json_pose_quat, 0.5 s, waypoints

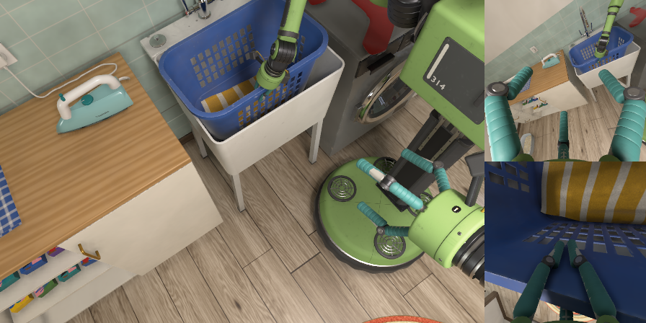R 327 -480 849, 31 -20 -93, -82 -56 -15, 14. L 471 69 1388, 4 -95 -32, -100 -3 -3, 102. Camera 700 152 1863, -16 -40 -90, -83 55 -9
{"right": {"position": [0.327, -0.480, 0.849], "rotation": [0.016, 0.862, -0.470, 0.188], "gripper": 0.014}, "left": {"position": [0.471, 0.069, 1.388], "rotation": [0.397, 0.577, -0.571, 0.427], "gripper": 0.102}}

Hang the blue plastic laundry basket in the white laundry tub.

{"right": {"position": [0.326, -0.479, 0.852], "rotation": [0.038, 0.862, -0.465, 0.199], "gripper": 0.000}, "left": {"position": [0.470, 0.070, 1.389], "rotation": [0.397, 0.577, -0.571, 0.428]}}
